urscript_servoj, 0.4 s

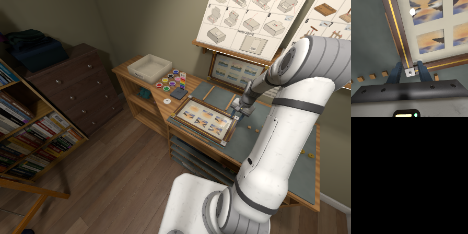R joints 5 33 107 2 40 20, 571 -36 904, -1 3 -100, 45 90 2, 39. Torso joints 501. Base. Camera -4 172 1526, 59 19 -78, 30 -95 0
servoj([0.0816, 0.5736, 1.8729, 0.0410, 0.7055, 0.3482])
rq_move(165)
set_torso([0.501])
set_base([0.000, 0.000, 0.0000])

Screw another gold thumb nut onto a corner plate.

servoj([0.2811, 0.6559, 1.7282, 0.0113, 0.7629, -0.3251])
